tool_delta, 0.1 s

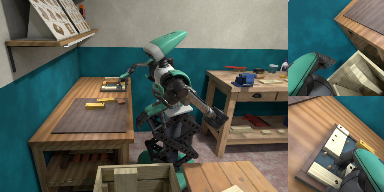R -187 608 1739, -1 100 -5, -99 -1 -11, 34, tips 15 22 124, 24 71 125, 6 71 126, -10 40 63, -21 39 59. L 47 449 735, -2 100 0, 100 2 -8, 96, tips 15 12 123, 21 -106 124, 4 -106 125, -13 -107 122, -28 -104 102. Base. Camera 649, 1 38 92, 100 -3 0

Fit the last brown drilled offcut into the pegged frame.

R500500500500500500501t500500500i500500500m500500500r500500502l500501500 L500500500 B500500500
